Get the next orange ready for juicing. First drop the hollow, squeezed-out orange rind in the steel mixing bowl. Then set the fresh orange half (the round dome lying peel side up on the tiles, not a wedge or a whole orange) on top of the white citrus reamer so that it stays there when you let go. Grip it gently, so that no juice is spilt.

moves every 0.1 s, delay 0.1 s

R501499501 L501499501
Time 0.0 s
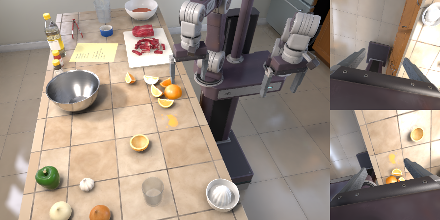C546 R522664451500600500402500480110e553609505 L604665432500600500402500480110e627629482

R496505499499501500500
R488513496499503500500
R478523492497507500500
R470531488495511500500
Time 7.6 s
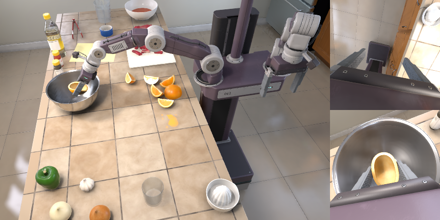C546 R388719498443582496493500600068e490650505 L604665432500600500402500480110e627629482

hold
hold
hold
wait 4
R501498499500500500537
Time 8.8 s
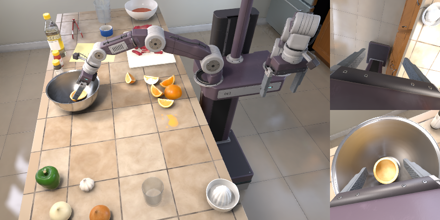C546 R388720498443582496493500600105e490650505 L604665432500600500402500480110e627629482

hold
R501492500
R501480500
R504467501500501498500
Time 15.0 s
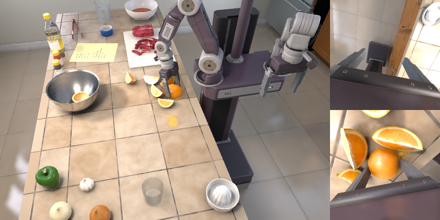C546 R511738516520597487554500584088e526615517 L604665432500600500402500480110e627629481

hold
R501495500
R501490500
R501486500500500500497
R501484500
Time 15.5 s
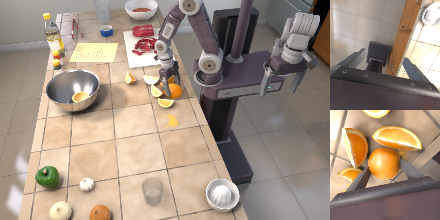C546 R511736516520597487554500584088e528614517 L604665432500600500402500480110e627630481

R501488500
hold
hold
hold
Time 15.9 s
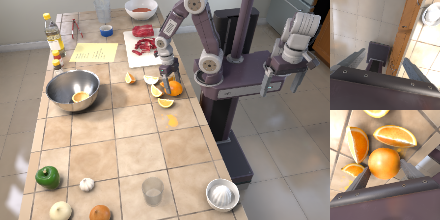C546 R512732516520597487554500584088e532613516 L605665432500600500402500480110e627629481

hold
hold
R501499501
hold
hold
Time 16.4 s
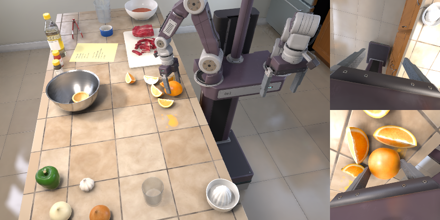C546 R511732517520597487554500584088e532613516 L605665432500600500402500480110e627629481

hold
R501489500
R501477499
R501464495500501500500
R501457487500503500497
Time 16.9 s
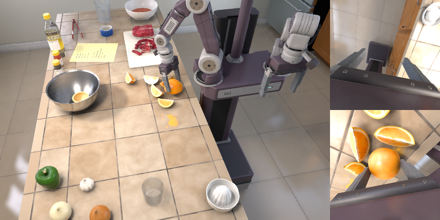C546 R511727516520597487554500584088e536611515 L604665432500600500402500480110e627629481

R502461471500504500500
R502471456499506499500
R501483446499507499500
R501491442498507499500
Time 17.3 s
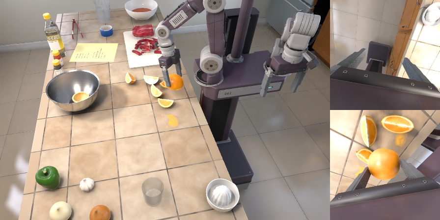C546 R512712505519597487559499581088e550609510 L605665432500600500402500480110e627629481

R501496441498507500500
R502498442498507500500
R502497442498507500500
R502497441498507500500
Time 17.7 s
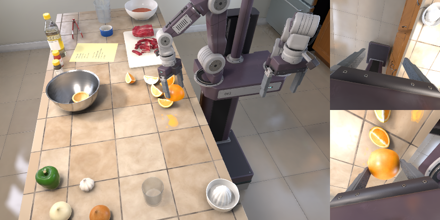C546 R512710481518597486566499575088e550609508 L604665432500600500402500480110e626629481

R502497441498507500500
R503498441497507500500
R506498442497507500500
R510497443498507500500
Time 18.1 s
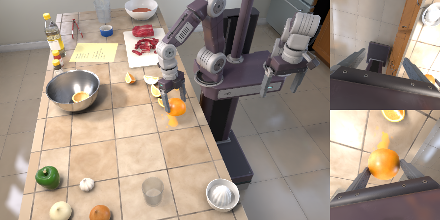C546 R512709456516597484573499568088e544610501 L604665432500600500402500480110e627629482

R516496444498507500500
R520496445498507500500
R524497447498508499500
R527497448498507499500
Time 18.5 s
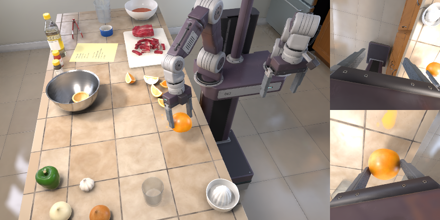C546 R519708430514597482580500560088e542613488 L605665431500600500402500480110e627629482

R528497449498507500500
R529497449498507500500
R529496450498507500500
R529496450499507500500
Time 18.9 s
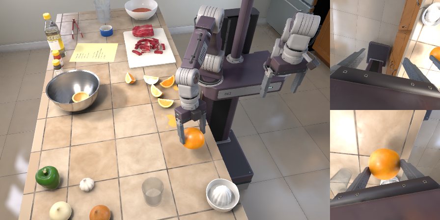C546 R529707411512597480585500552088e543617479 L605665431500600500402500480110e627629482

R529497450499507499500
R529497449498507499500
R529497450498507500500
R528498452498506500500
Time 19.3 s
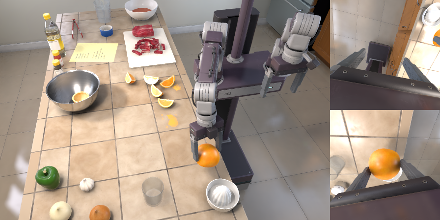C546 R542706387510597479591500542088e547628460 L604665431500600500402500480110e627629482

R525500457498505500500
R522503462498505499500
R517510471499504499500
R512515480499502500500
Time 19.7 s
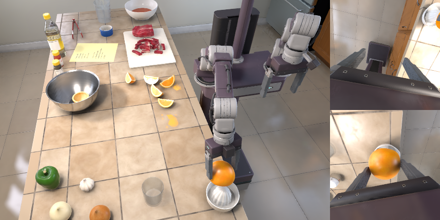C546 R551706371508597478593500536088e551641450 L605665431500600500402500480110e627629482

R507516489
R504513496
R502507501
R501501502
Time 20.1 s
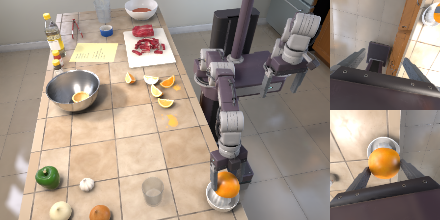C546 R555713365508597478594500534088e552651444 L604665431500600500402500480110e627629482

hold
hold
hold
hold
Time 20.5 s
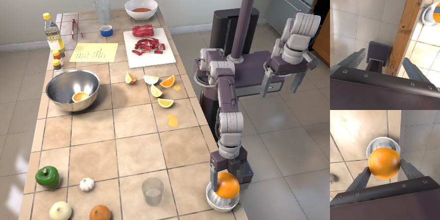C546 R555714365508597477594500534088e552650444 L605665431500600500402500480110e627629482

hold
R500498503
hold
hold
hold
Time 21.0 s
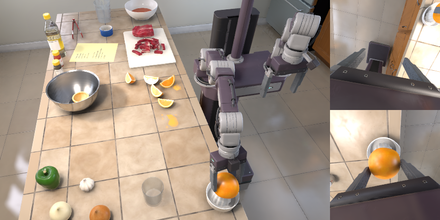C546 R554714365508597477594500534088e552650444 L605665431500600500402500480110e627629482

R501502502
R501506503
R500507502
R500506502
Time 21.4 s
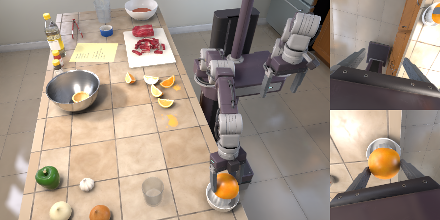C546 R554716365508597478594500534088e552650444 L605665431500600500402500480110e627629482

R500505502
R500503502
hold
R501499501
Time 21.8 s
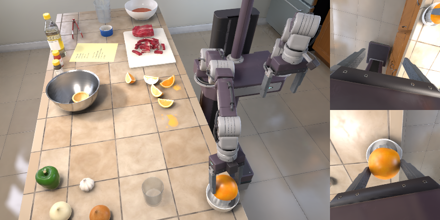C546 R554719365508597477594500534088e552650444 L605665431500600500402500480110e627629482

hold
hold
R501500502500500500522
hold
hold
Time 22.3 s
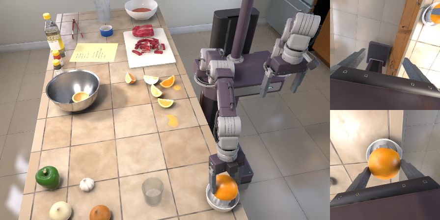C546 R554719365508597477594500534088e552650444 L605665431500600500402500480110e627629482

hold
hold
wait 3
R500489502
R500477502
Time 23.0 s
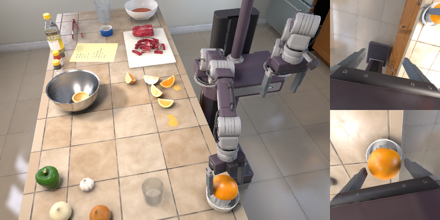C546 R554719365508597478594500534110e552650444 L605665431500600500402500480110e627629482

R500466505
R501460509
R501462514
R502467519500500500500
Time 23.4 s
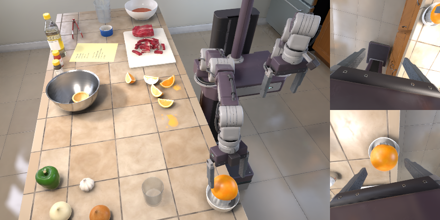C546 R554706366508597477594500534110e552647446 L605665431500600500402500480110e627629482

R502474519
R502479517
R501488510
hold
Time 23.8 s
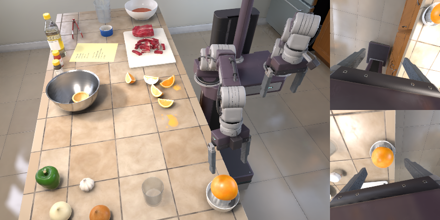C546 R554695373508597477594500534110e552637452 L605665432500600500402500480110e627629482

hold
hold
R501499502
hold
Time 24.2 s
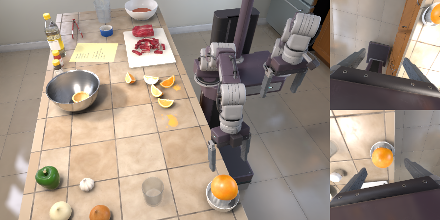C546 R554694374508597477594500534110e552636453 L605665431500600500402500480110e626629482

hold
hold
hold
hold
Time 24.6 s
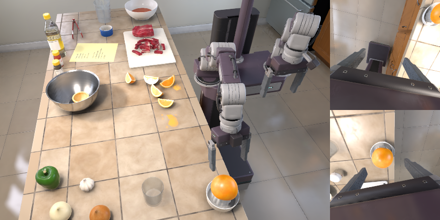C546 R554694374508597477594500534110e552636453 L605665431500600500402500480110e627629482

hold
hold
hold
hold
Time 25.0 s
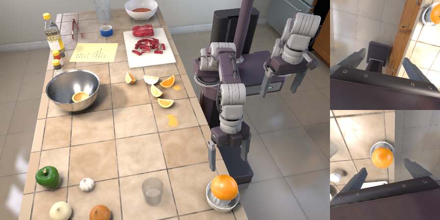C546 R554694374508597477594500534110e552636453 L605665431500600500402500480110e626629482

hold
hold
hold
hold
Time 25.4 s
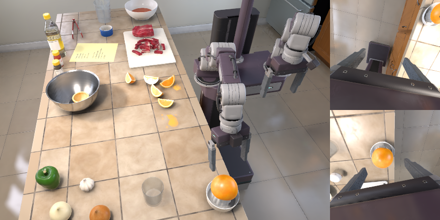C546 R554694374508597477594500534110e552636453 L605665431500600500402500480110e626629482

done
